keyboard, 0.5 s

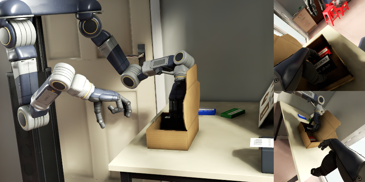R -101 351 1197, 24 97 11, 88 -26 39, 76, tips 15 1 124, 24 93 125, 6 92 125, -10 40 67, -22 39 60. L 127 420 1407, 0 100 0, 33 0 95, 52, tips 15 -12 125, 21 -79 125, 4 -79 125, -12 -78 122, -27 -75 109. Base. Camera 498, -2 21 98, 100 7 0

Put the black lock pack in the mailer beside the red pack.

L> f52 x15
